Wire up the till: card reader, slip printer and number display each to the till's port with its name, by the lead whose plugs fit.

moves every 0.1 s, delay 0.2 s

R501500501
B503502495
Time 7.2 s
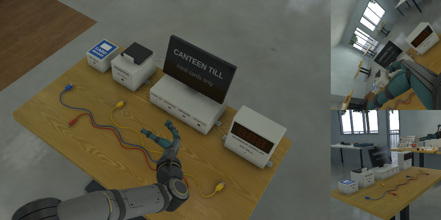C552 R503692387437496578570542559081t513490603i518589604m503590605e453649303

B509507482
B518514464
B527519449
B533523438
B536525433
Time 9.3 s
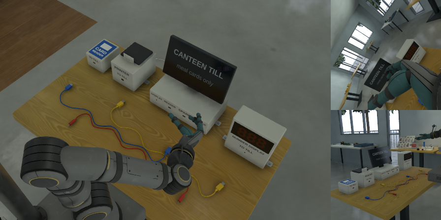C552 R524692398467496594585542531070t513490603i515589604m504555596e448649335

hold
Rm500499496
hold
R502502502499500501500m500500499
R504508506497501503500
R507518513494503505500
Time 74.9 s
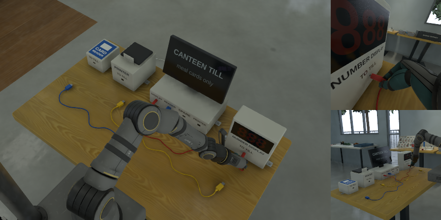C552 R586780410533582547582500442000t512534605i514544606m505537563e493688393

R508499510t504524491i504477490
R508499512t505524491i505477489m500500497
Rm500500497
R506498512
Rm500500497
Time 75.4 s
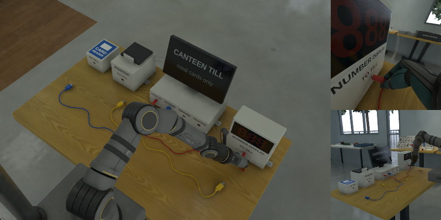C552 R588780411533582546581501441000t508535605i514543605m505537560e492691395

hold
hold
R504499510m500500498
R504500511
R505500512
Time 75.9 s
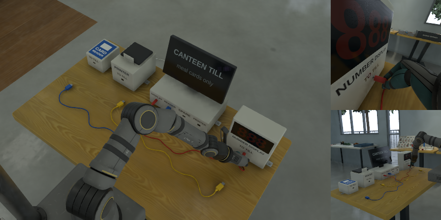C552 R588780412533582546581500441000t504536604i514543606m505537556e491692396

R505500513t511522492m500500498
hold
hold
hold
R502502502m500500498
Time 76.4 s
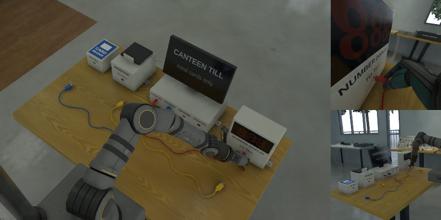C552 R588780413533582546581500441000t502537604i514544606m505538555e490694397

R500504495t512513496i503485493m500499500
R500504494t511498500i501499498m500500502
R499501494t509489501i499510500m500499504
R496496494t507487500i498513500m500499507
R493493494t506487500i498512501m500498504
R493493494i499505501m500499503
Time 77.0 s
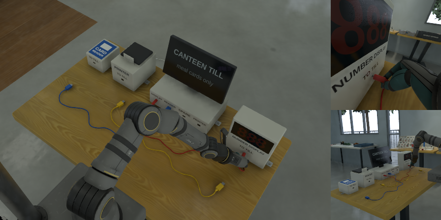C552 R588781411533582547581500442000t508534604i514543604m505538556e493690394

R495495495t500498500m500500502
R497497497t499501500
hold
hold
hold
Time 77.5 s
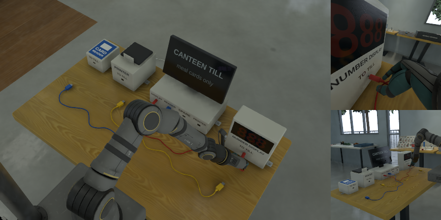C552 R585779409533582547582500442010t513523604i513555606m505536562e493686392

R501499499t500502500i501495499
R502498498t500504500i501493499
Ri501494500
Rt500504500i500496500
Rt500504500i500496500
Rt500504500i501495500
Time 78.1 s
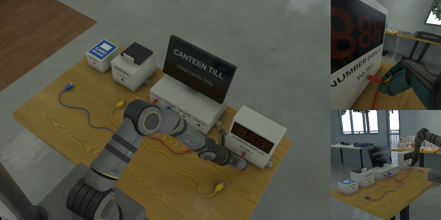C552 R586778408533582547582500442004t513527604i514549605m505536562e493685391

R499500501t500502500i501495500
Rt500499500i501495499
R499499503t500504499i500495498
R500499504t501511497i502489496m500500498
R501499506t501516495i502486494m500500497
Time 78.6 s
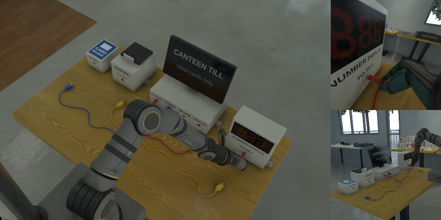C552 R585778408533582547582500442000t513529605i514545606m505536562e493685391

R502499508t502516494i503485493
R503499510t502517494i501483492m500500497
R504498512t502518492i500481490m500500497
R504499512t504519491i503479489
R505498513t505520491i504477488m500500497
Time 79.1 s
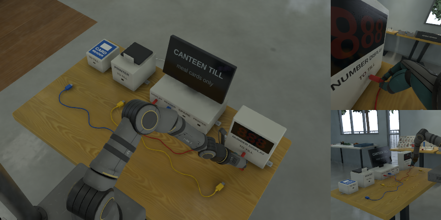C552 R585778410533582547581500442000t511533603i515542605m505537559e492687393

hold
Rm500500498
Ri505476487m500500498
hold
Rm500501498
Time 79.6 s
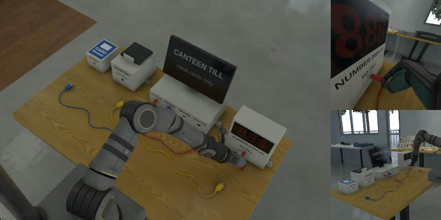C552 R586779410533583546581501441000t509538602i514543605m505537555e490689395

R504496509t506515493
R503498502t505509496i503484492m500500501
R501500496t504496501i500500498m500499506
R501501495t504487503i499511500m500499507
R500500496t504486503i499513501m500501506
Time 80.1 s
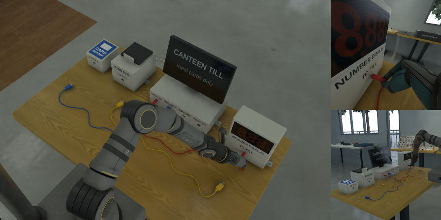C552 R586779410533582546581501442000t509538602i514542605m505537554e491689394

R499498497i499511501m500500504
R498498498t500495500i499505500m500500502
R499498498
R500498498m500500501
hold
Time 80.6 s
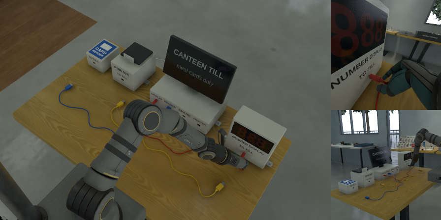C552 R585779409533582547582500442009t513524605i513554605m505537562e493686392

hold
hold
R500502498t500502500i500499500
R500504497t500504500i500497500
R500504497
Rt500503500i500497500
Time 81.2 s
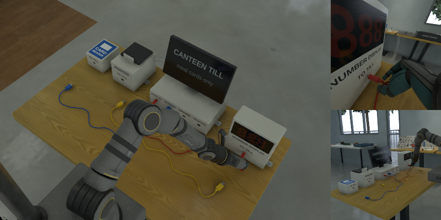C552 R585779408533582547582500442008t513525604i513554605m505537563e493686391

Rt500503500i500496500
Rt500503500
R501500502t500503500i500496500
R501500505t500503500i500496500
R502500507t500503500i501496500
